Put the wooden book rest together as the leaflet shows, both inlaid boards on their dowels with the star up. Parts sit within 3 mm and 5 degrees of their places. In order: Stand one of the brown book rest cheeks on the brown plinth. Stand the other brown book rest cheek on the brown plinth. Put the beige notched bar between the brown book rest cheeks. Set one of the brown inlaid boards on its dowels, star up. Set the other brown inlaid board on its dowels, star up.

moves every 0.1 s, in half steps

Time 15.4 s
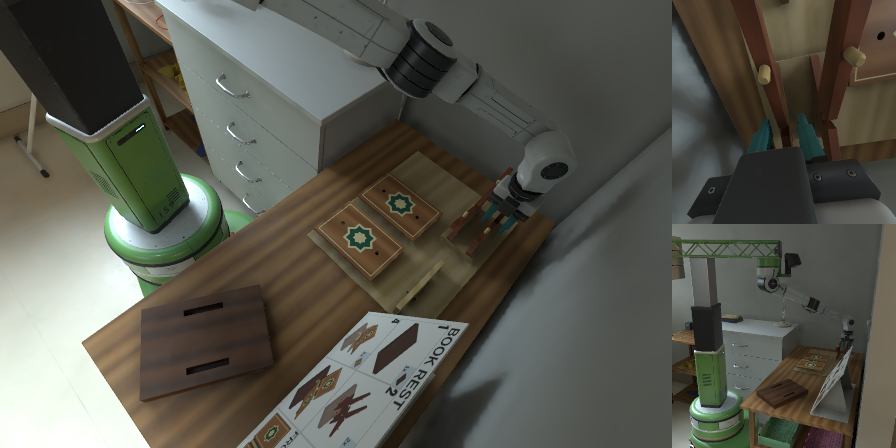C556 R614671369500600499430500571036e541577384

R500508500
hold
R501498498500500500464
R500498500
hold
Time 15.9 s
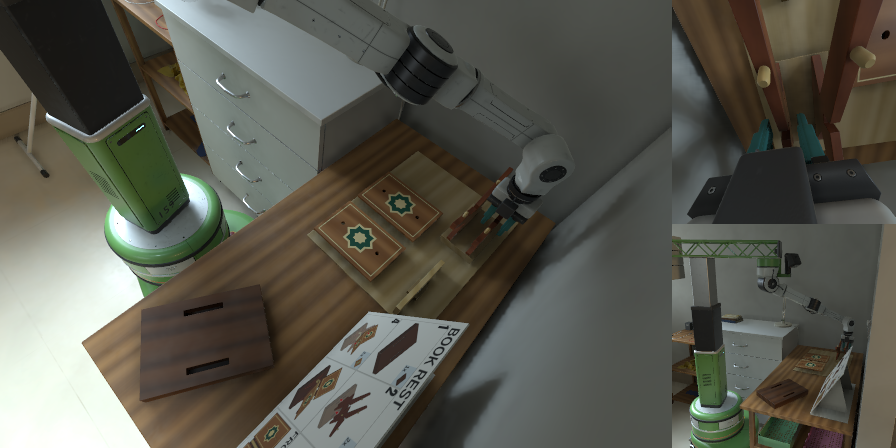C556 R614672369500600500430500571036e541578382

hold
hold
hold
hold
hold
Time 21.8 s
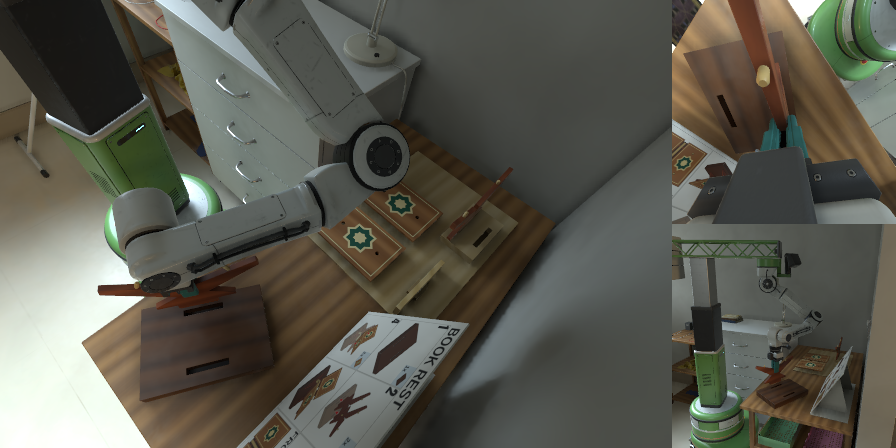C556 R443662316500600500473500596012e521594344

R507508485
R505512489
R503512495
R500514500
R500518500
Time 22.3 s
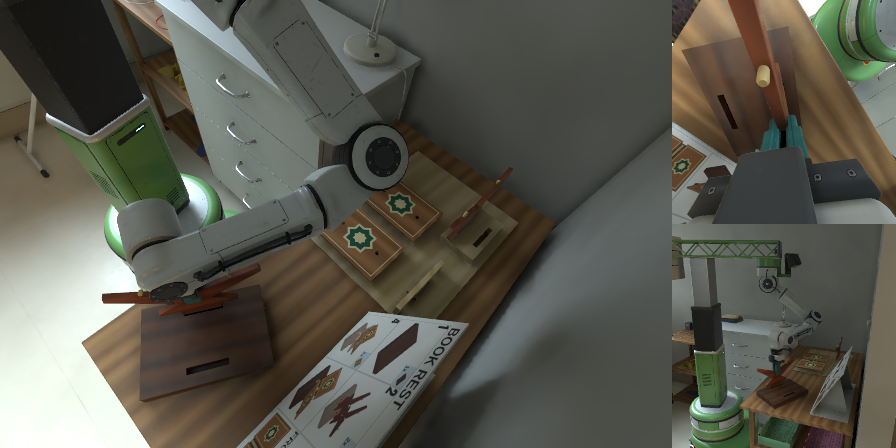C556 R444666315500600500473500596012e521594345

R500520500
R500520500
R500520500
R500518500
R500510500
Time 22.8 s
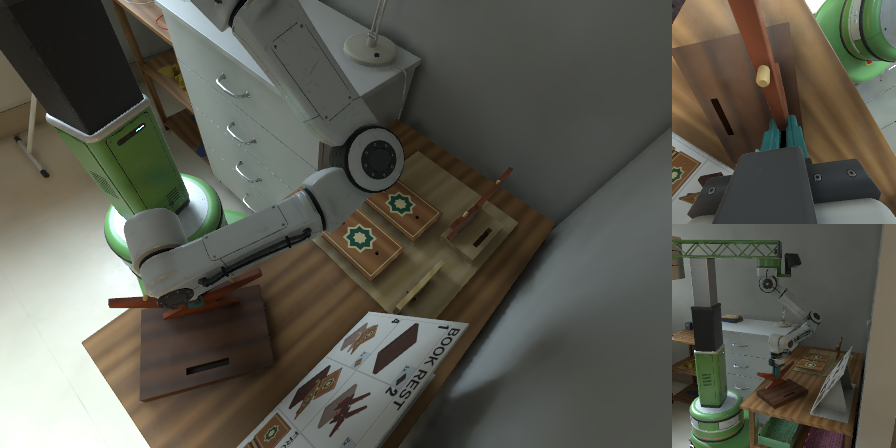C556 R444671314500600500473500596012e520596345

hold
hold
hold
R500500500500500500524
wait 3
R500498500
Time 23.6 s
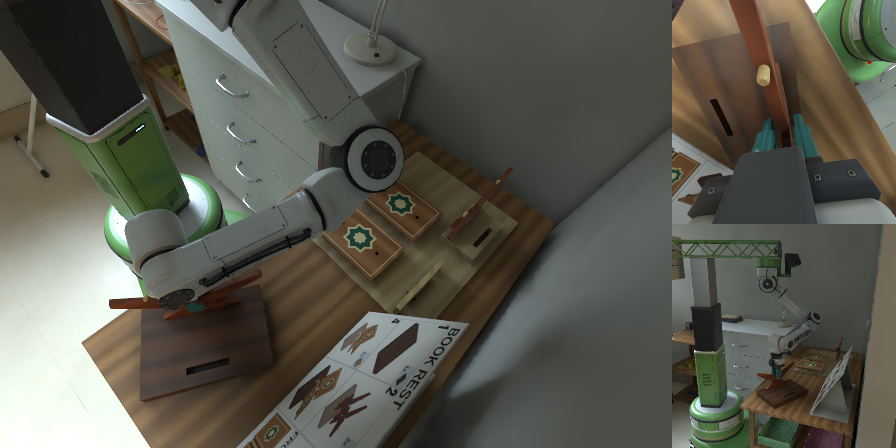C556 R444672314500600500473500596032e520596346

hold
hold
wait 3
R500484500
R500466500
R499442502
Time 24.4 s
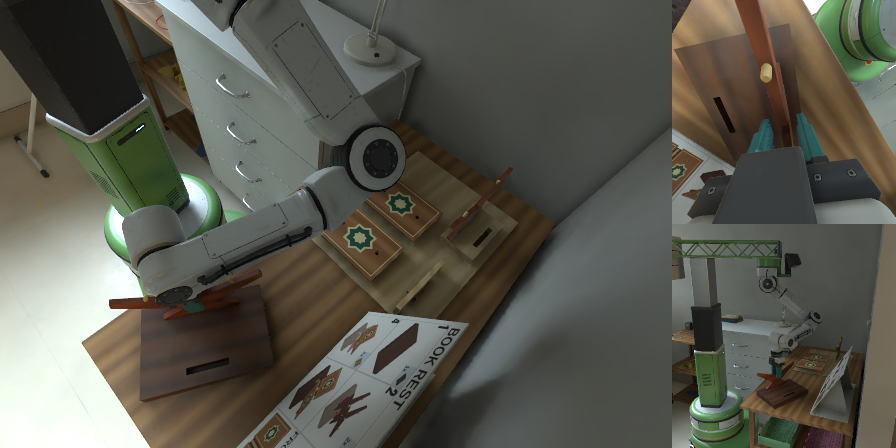C556 R444668314500600500473500596036e520595345

R505424503
R521412508500498500500
R539412517500496500500
R561426527501494498500
R580448534501492498500
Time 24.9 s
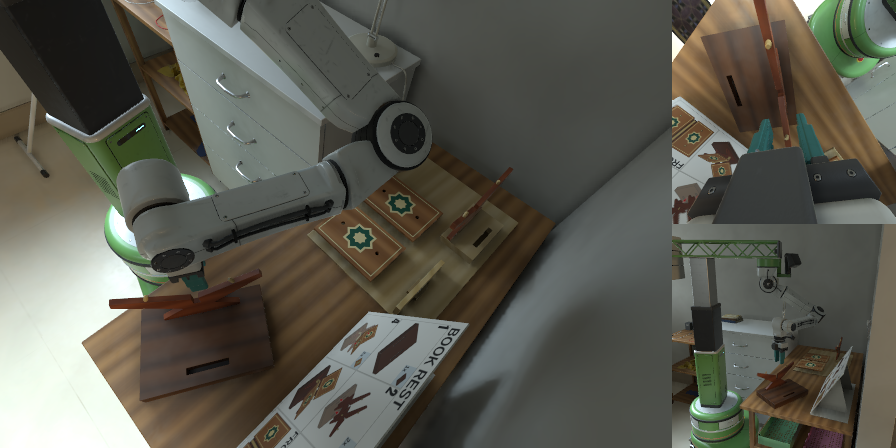C556 R452647318500600500470500595036e529586349

R593472540500492500500
R598490543500492500500
R600498544500492500500
R600498544500490500500
R601498543502490501500
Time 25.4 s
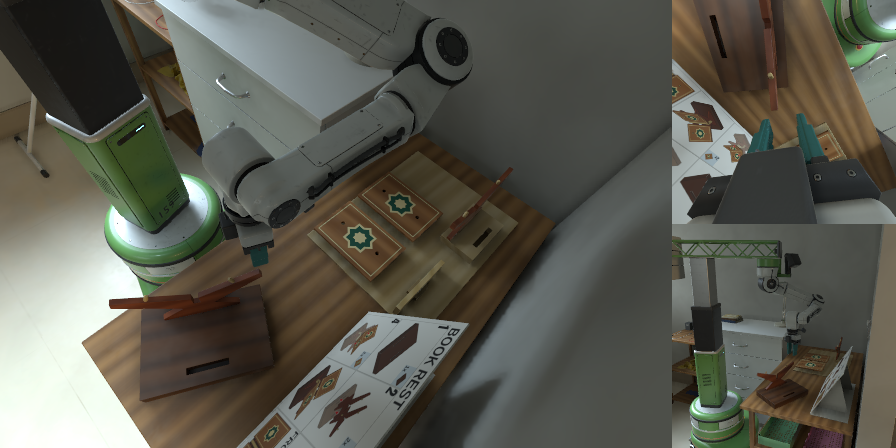C556 R478643329500600499463501593036e544570379

R601500543503492499500
R599500542501492498500
R598500543500492500500e498434596
R600500544500490500500
R601500543500490500500
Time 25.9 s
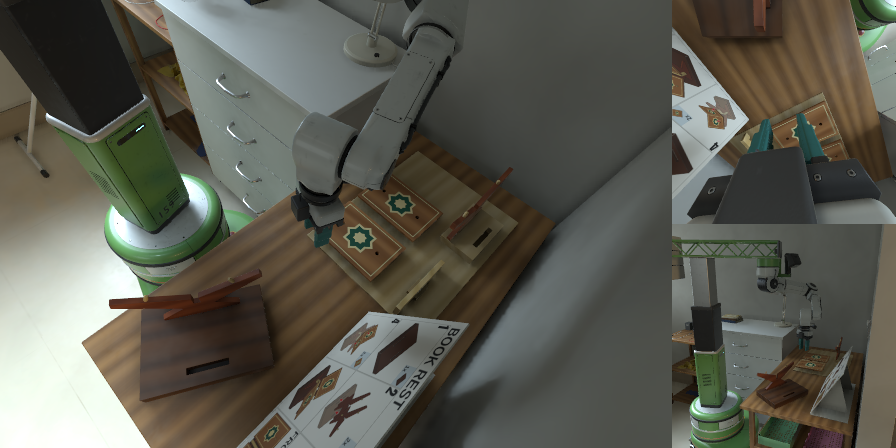C556 R506643340500600500455500589036e545553406

R599500542500492500500e471484595
R599498542500492500500e458514596
R600500544500490500500e457518582
R600500544499490497500e468498558
R601500543499492497500e470506547
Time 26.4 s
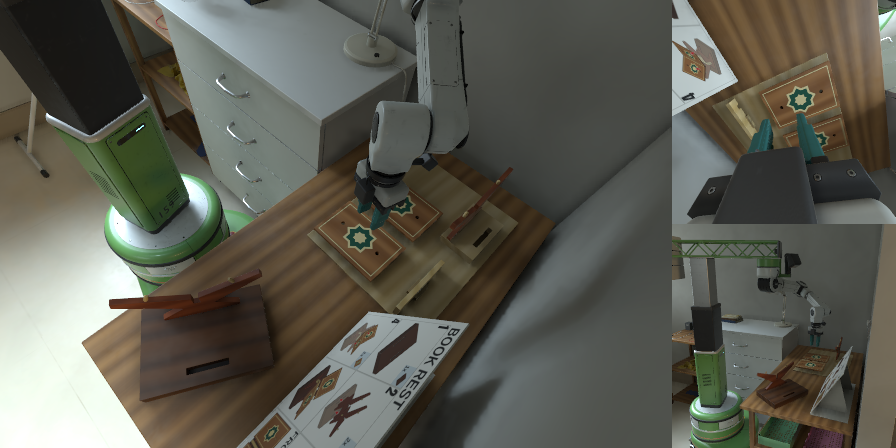C556 R533643352500600500448500585036e536552428

R599498542500492500500e472514541
R598500543500490500500e479510529
R598500543501490498500
R599500542501492498500
R601498543500492500500
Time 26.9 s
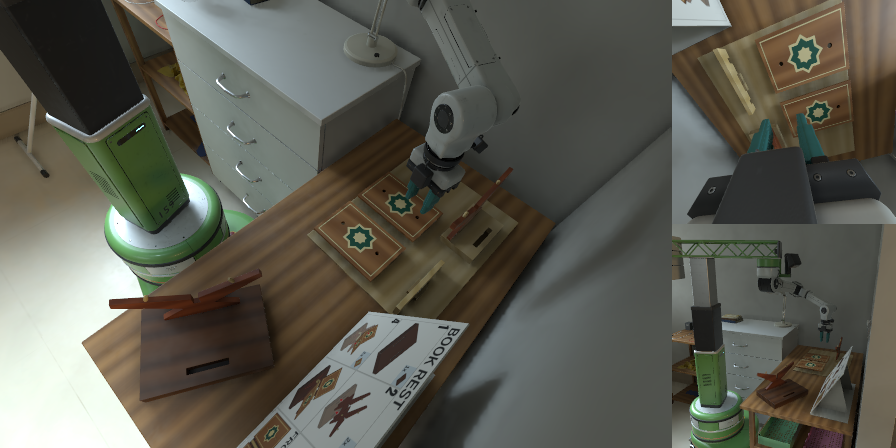C556 R560643363500600500441500581036e531554434

R600500544500492500500
R598500543499490497500
R599500542499490497500e511502483
R599500542500492500500e517502473
R599498542501492498500
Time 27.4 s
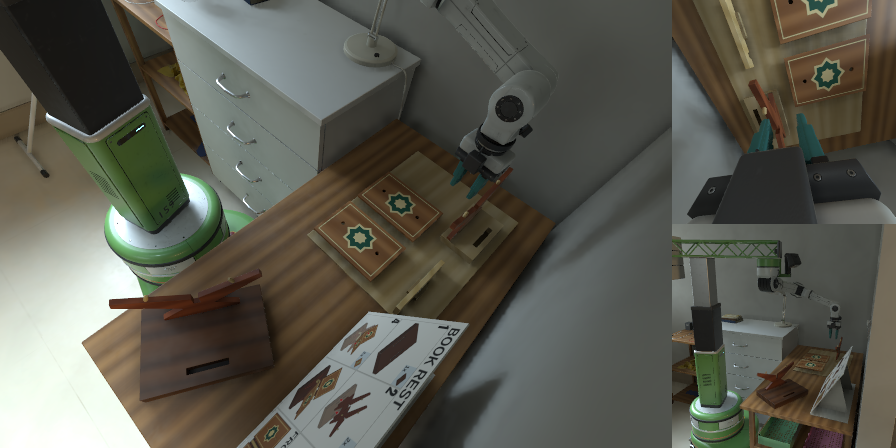C556 R587643375499600500435500576036e534555431

R595500541501492498500
R583510536501492498500
R567522526501494498500
R540528516
R516528505499498497500
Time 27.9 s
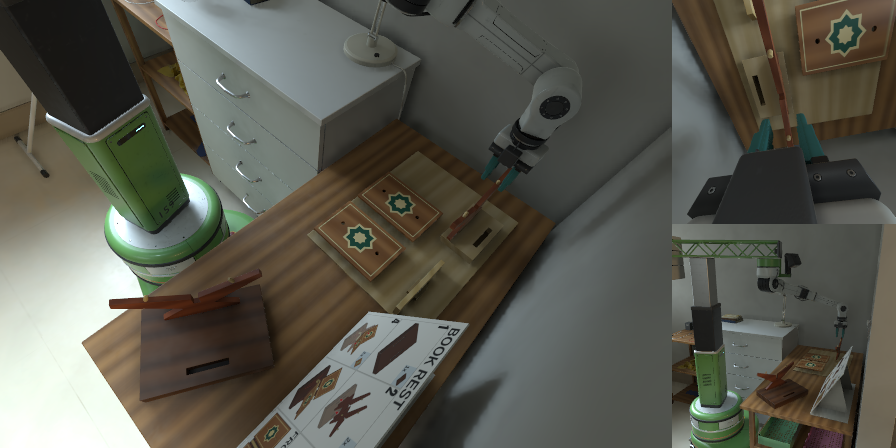C556 R606647383499600500430499572036e538561420

R504518500
R500506500
R500500500
hold
hold
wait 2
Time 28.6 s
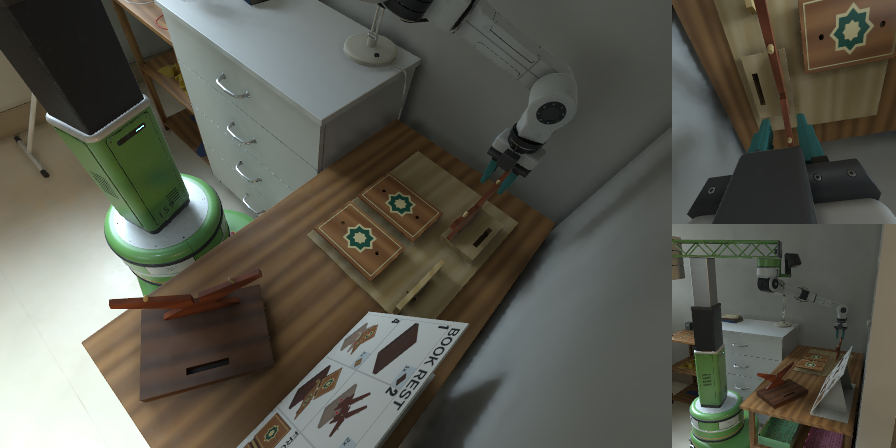C556 R607649383500600500430501571036e538562420

R496514495
R489532491
R484556485501500503500e501526479
R483570482
R490570486
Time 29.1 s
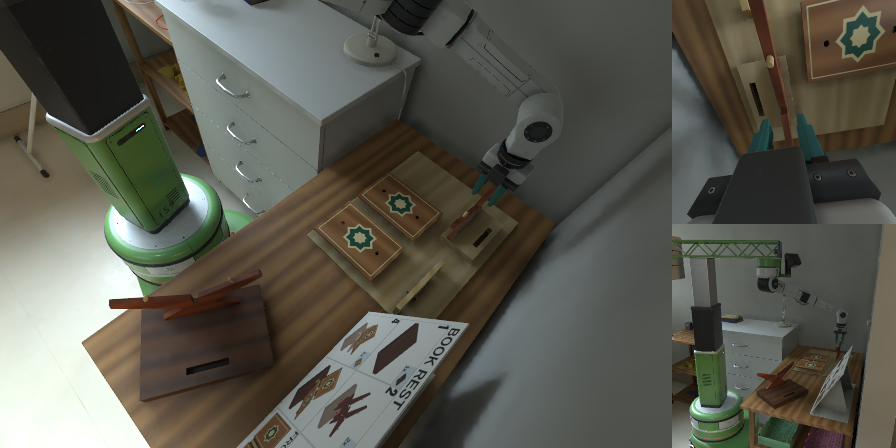C556 R604660381499600500430499571036e538568416

R494564494
R497550498
R498536499
R500518500
hold
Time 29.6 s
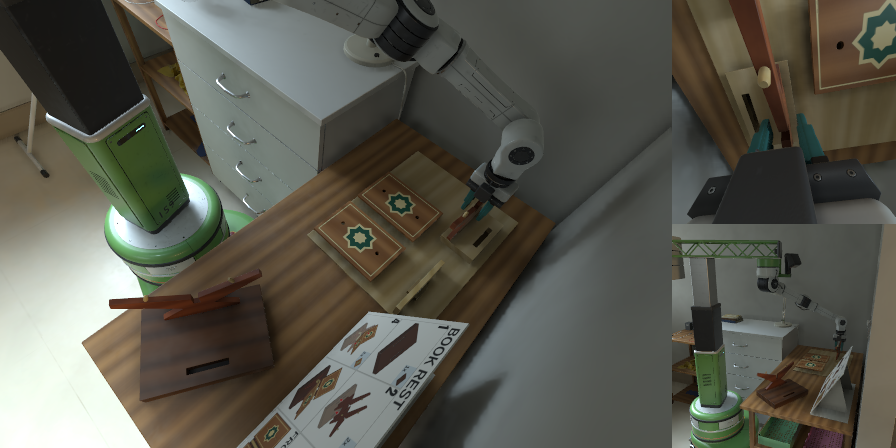C556 R603672380499600500430499571036e537576410

hold
R500498500500500500464
hold
hold
hold
hold
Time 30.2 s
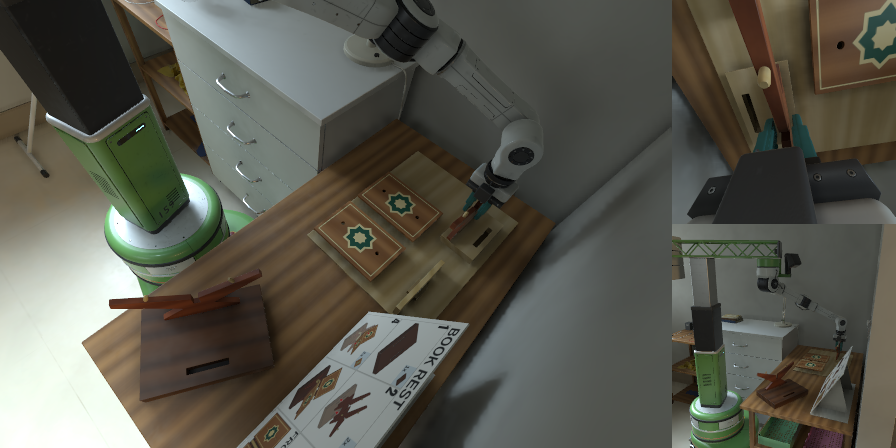C556 R603672380499600500430499571020e537576410

hold
hold
hold
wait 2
R500486500
R498468499
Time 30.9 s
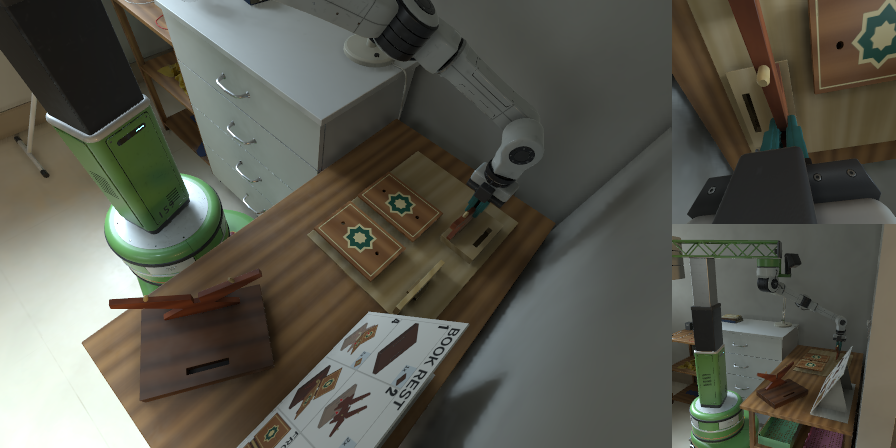C556 R603671380499600500430499571012e537575410

R495442497e506458532
R484428492500502500500
R455442474500506500500
R425468455500508500500
R408488444499508502500
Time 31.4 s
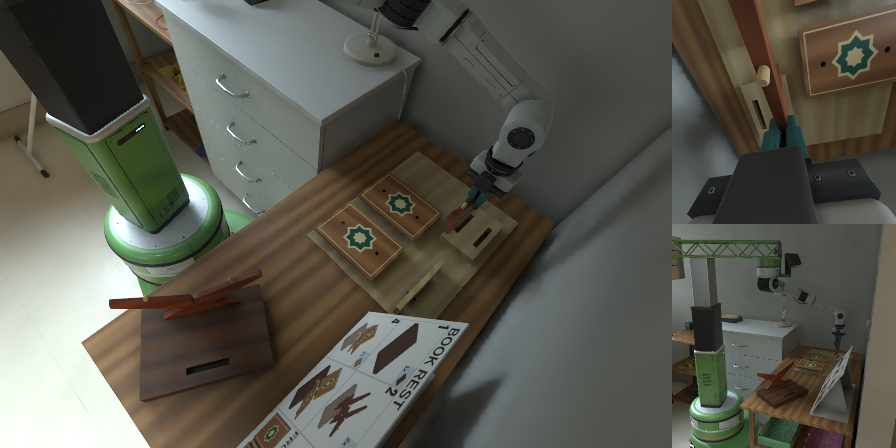C556 R594658374500600500432500574012e536565422

R406496443499508502500e494486520
R406500443501508503500
R404500442502510501500
R404500442500510500500
R407500441499508502500
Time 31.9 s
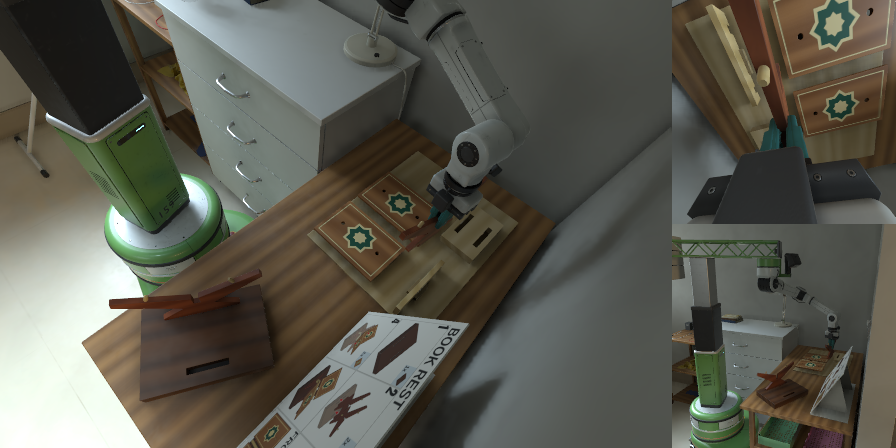C556 R569658359500600500439500579012e535563425

R406500443499508502500e508502484
R406500443500510500500e512500477
R407500441500510500500e512510470
R406500443499508502500e512516463
R406500443499508502500
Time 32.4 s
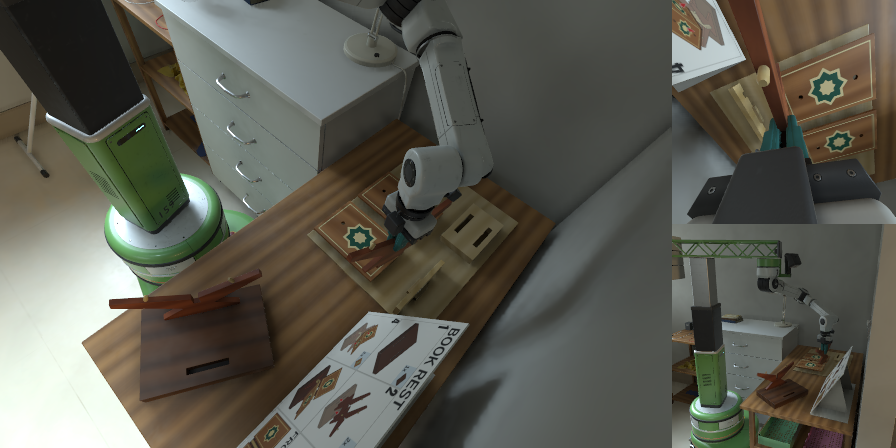C556 R544658343500600500445500584012e537565419

R404500442500510500500
R405500440500510500500
R406498443500510500500
R406500443499508502500
R406500443499508502500
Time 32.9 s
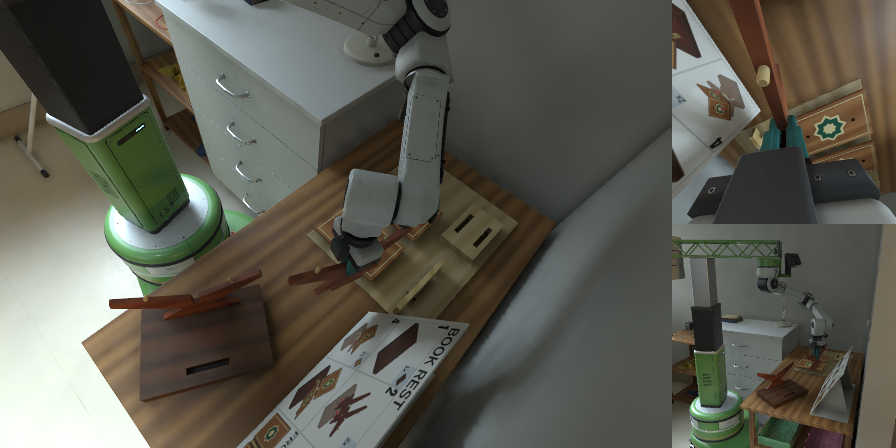C556 R518658328500600500452500588012e540572403

R406500443500510500500
R406498443500510500500e500530407
R406500443500508500500
R406500443500508500500
R406500443500510500500
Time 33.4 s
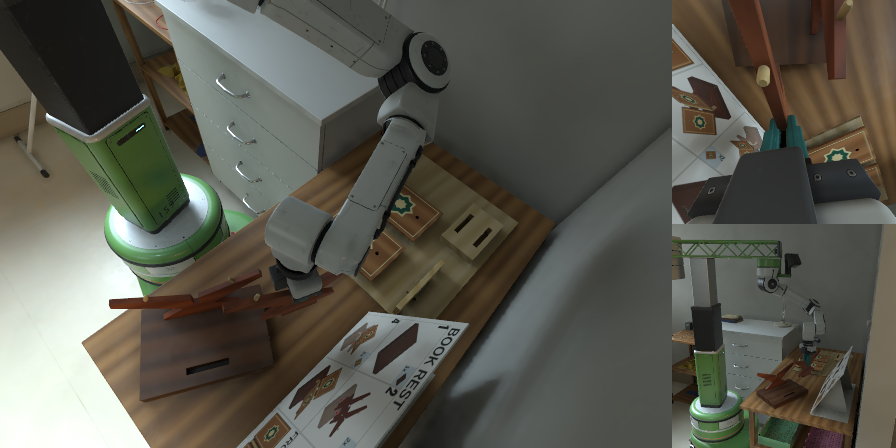C556 R493659313500600500460500592012e539582379

R406500443500510500500
R407500441500508500500
R406498443499508502500
R406498443499510502500
R408500444498510499500
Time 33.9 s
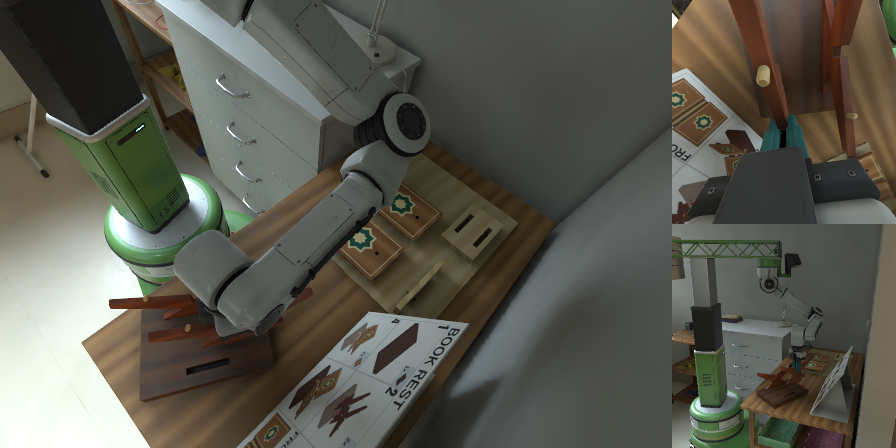C556 R468659297499600500468500595012e528591353

R416502449498508499500
R430502458500506500500
R454510471499504502500
R478518486
R493514496
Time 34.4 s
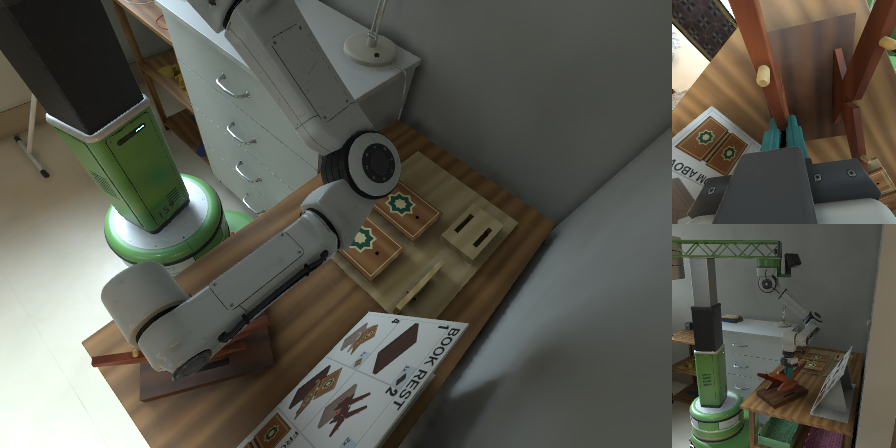C556 R452661288500600500473500596012e517595339

hold
hold
R500498500
hold
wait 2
R504504493
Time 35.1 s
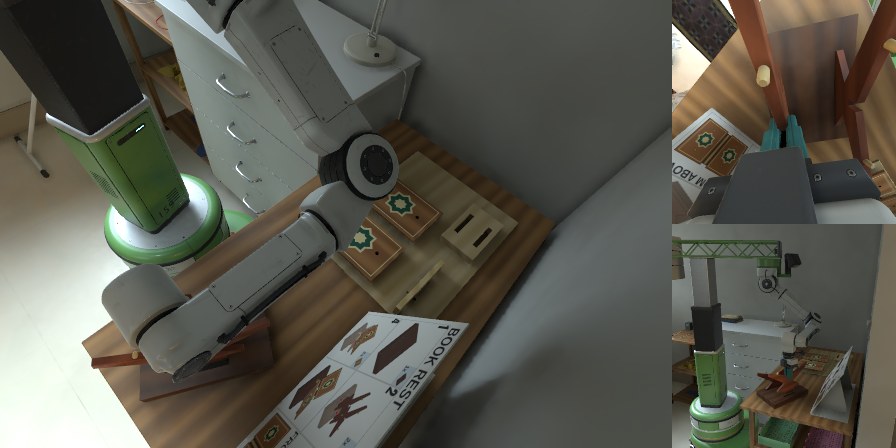C556 R452662287499600500473500596012e517595339

R506510487501500498500
R504514490
R499516497e498498496
R500518500
R500520500
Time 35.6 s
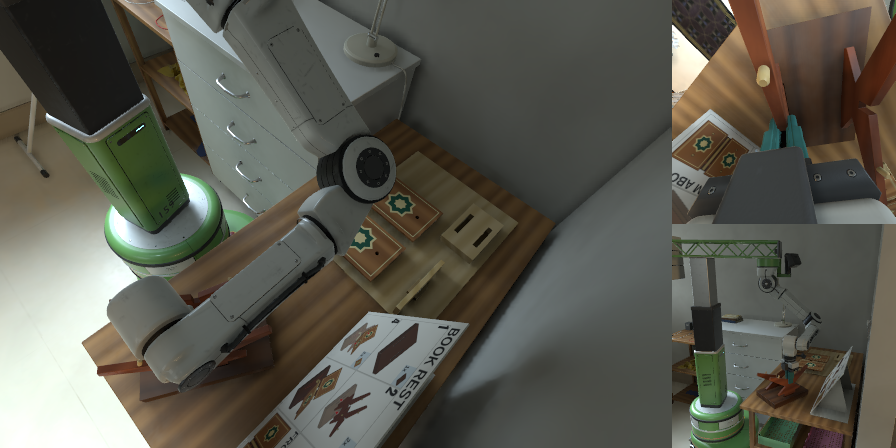C556 R453667285500600500473500596012e516595338

R499520502
R500520500
R500520500
R500516500
R500508500
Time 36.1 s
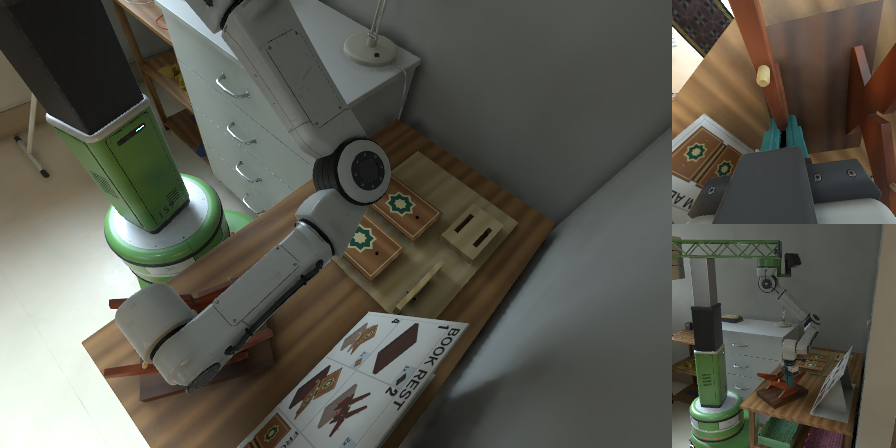C556 R453672286500600500473500596012e514597339

R500502500
hold
hold
R500502500500500500524
hold
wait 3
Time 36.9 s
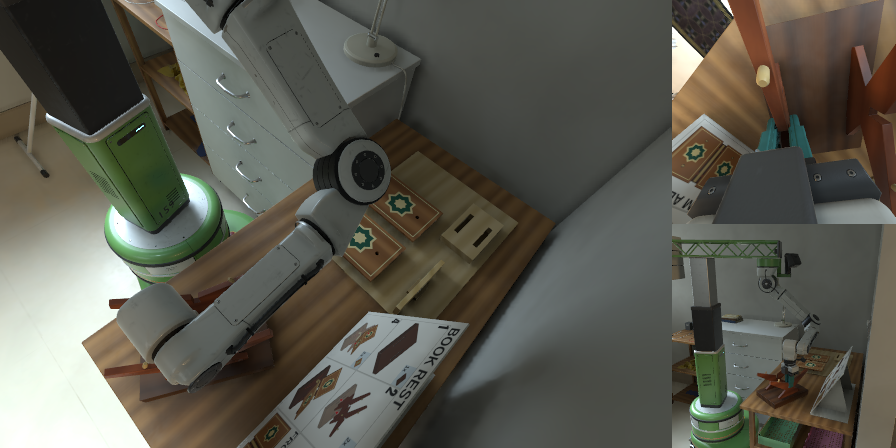C556 R453672286500600500473500596018e514597339

hold
hold
hold
hold
hold
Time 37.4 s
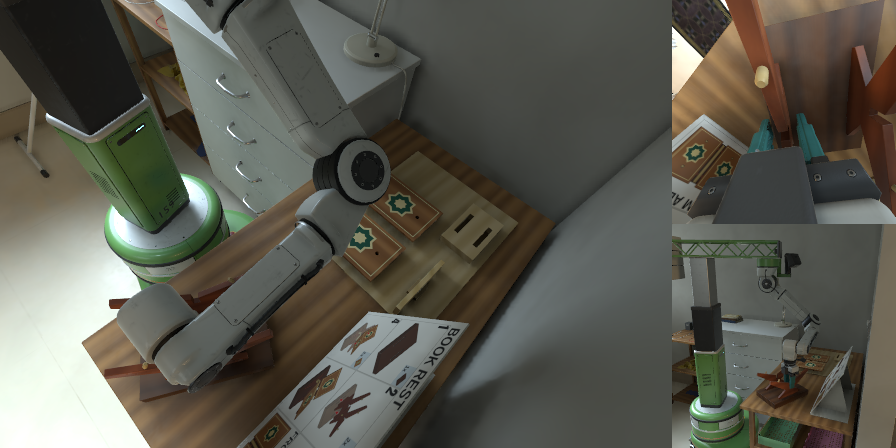C556 R453672286500600500473500596036e514597339

hold
hold
R500484500
R500466500
R502444501
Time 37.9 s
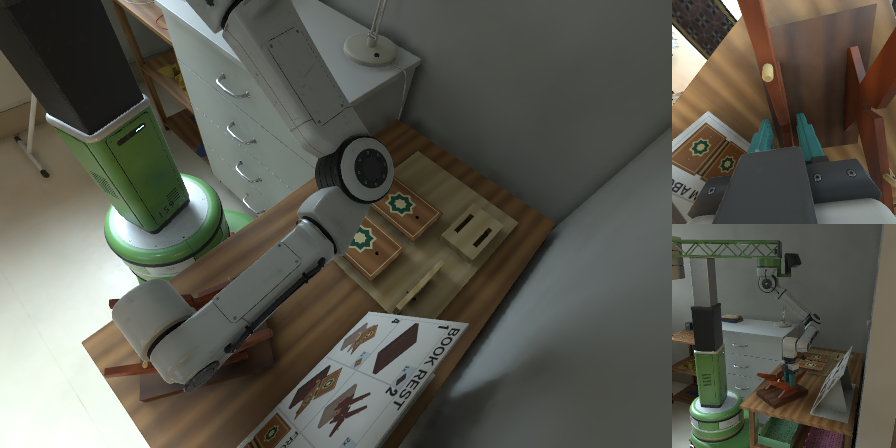C556 R453667286500600500473500596036e515596339

R504426505
R520414510500498500500
R539412517501496498500
R561428527501492498500e553462536
R579452536500490500496e559466561
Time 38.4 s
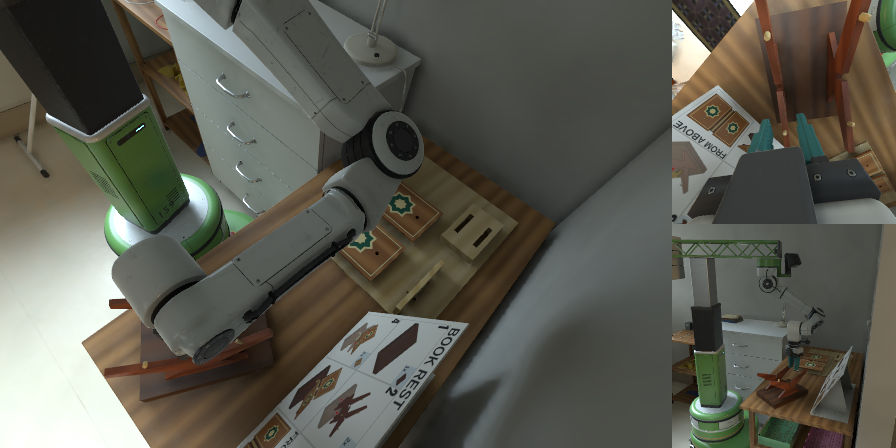C556 R461648289500600499470501595036e524588342

R594476543502488501500
R597492545502488501500
R597498545500488500500
R597500545501488498500
R598500543501488498500
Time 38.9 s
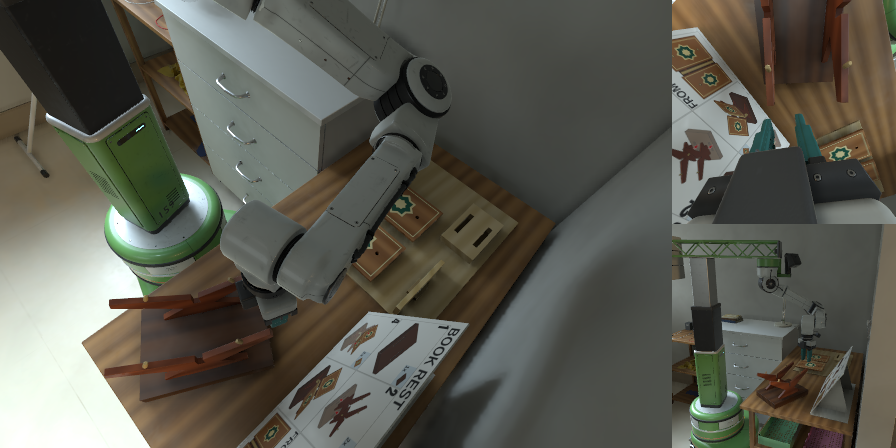C556 R489645302500600500458500591032e537582366

R598500543500488500500
R597500545500488500500
R598500543500488500500
R598500543500488500500
R598500543500490500500e505470570
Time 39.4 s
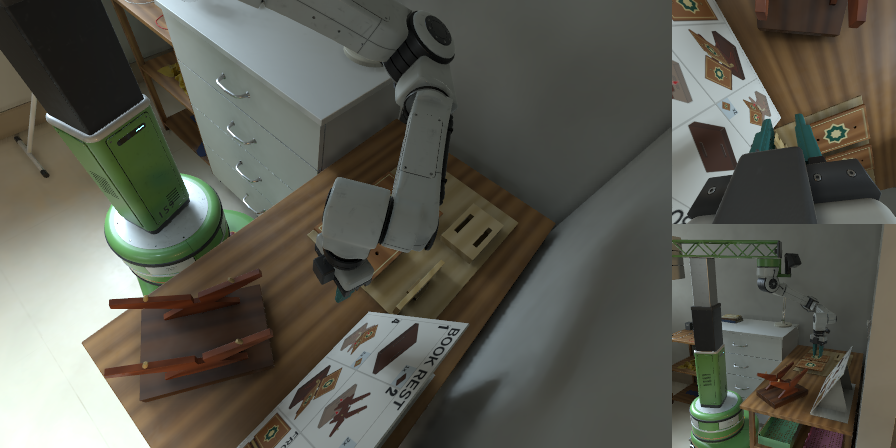C556 R516645314500600499449500586032e541576390

R598500543501488498500
R597498545501488498500
R597498545500488500500
R598498543500488500500
R598500543500488500500
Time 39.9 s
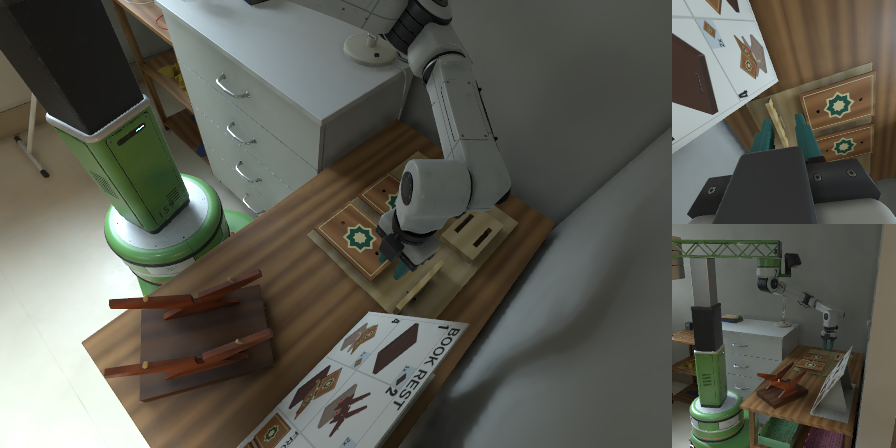C556 R542645325500600500439500580032e540571406

R598500543500488500500
R597506545500488500500
R595514544500488500500e496492517
R585536537501490498500
R572556532501492498500
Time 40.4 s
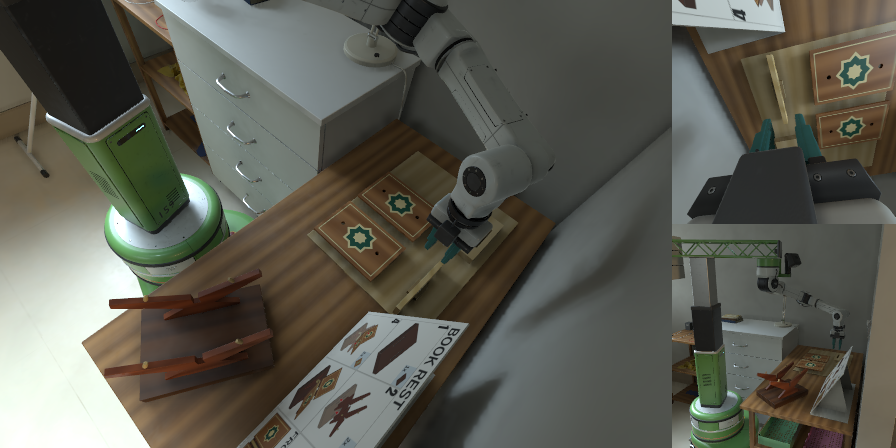C556 R567650336499600500432499573032e539569411

R547570523498494499500
R527570513
R510556504
R503538499501500498500
R500518500
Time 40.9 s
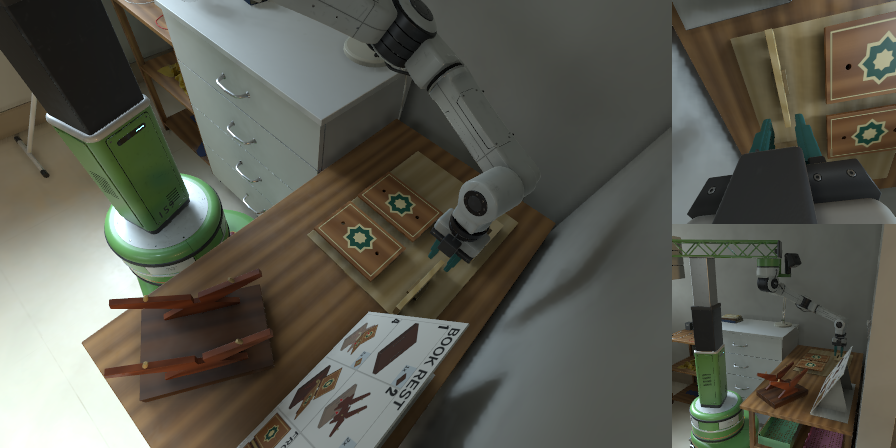C556 R572665339500600500430500571032e536577408

R498506499
hold
hold
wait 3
R498514499
R495532497
